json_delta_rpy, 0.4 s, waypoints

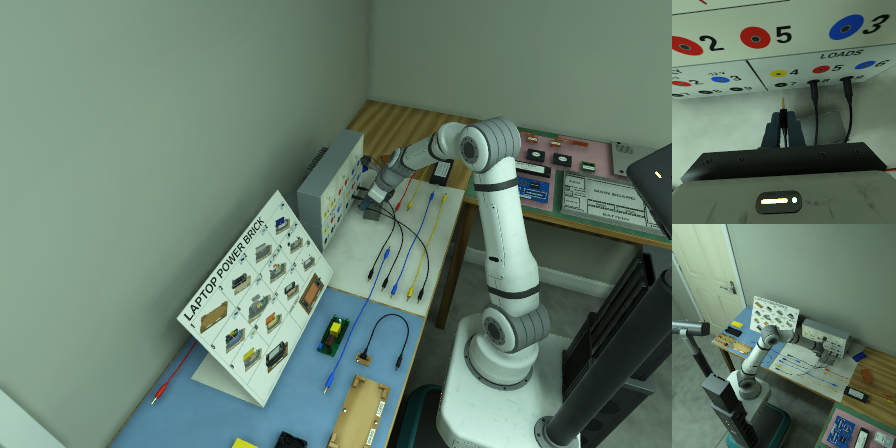R 529 -357 48, 50 -2 -87, -4 -100 0, 10. Base. Camera 225 673 965, 27 -68 -68, -94 -35 -1

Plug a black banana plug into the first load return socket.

{"arm": {"position": {"x": 11.0, "y": 0.1, "z": -10.3}, "rotation": {"roll": -0.1, "pitch": -0.4, "yaw": 0.4}, "grip": 0.00}, "base": {"forward": -0.1, "left": 0.0, "turn_left": 0.0}}
